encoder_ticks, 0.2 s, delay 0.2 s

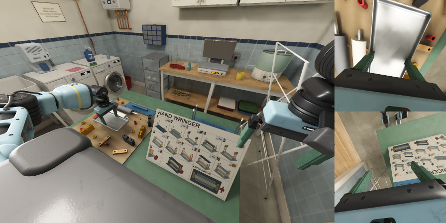R joints 102 29 -62 116 -76 114 -90, 346 -116 1193, 0 0 -100, 0 100 0, 110. L joints 91 75 -99 69 -86 71 -96, 417 625 918, 0 0 -100, -100 1 0, 84. Torso joints 505. Base. Head 27 40. Camera 106 39 1440, 68 35 -64, 45 -89 0
3205,2384,1338,3372,1186,3350,1027,110,3078,2896,919,2835,1072,2861,951,84,505,0,0,2048,2355,2503

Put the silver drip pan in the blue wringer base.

3204,2384,1337,3372,1185,3350,1026,110,3178,2929,984,2877,1037,3025,965,88,505,0,0,2048,2355,2502
